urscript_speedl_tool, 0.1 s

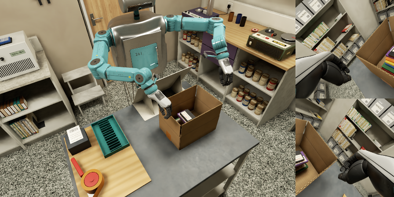R 36 691 604, 7 100 -6, 69 -9 -72, 6, tips 15 37 124, 21 58 126, 4 57 125. L 383 690 819, 3 100 -8, -34 9 94, 6, tips 15 -36 124, 21 -57 125, 4 -57 125. Base. Camera 972, -5 69 72, 100 7 0

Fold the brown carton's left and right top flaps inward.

speedl(in_tool([0.000, 0.000, 0.000, 0.00, 0.00, 0.00]), a=5) # right
rq_move(240) # right
set_thumb([0.000, 0.000, 0.000]) # right
set_index([0.000, 0.000, 0.000]) # right
set_middle([0.000, 0.000, 0.000]) # right
speedl(in_tool([0.000, 0.000, 0.000, 0.00, 0.00, 0.00]), a=5) # left
rq_move(239) # left
set_thumb([0.000, 0.000, 0.000]) # left
set_index([0.000, 0.000, 0.000]) # left
set_middle([0.000, 0.000, 0.000]) # left
set_base([-0.001, -0.009, -0.05])
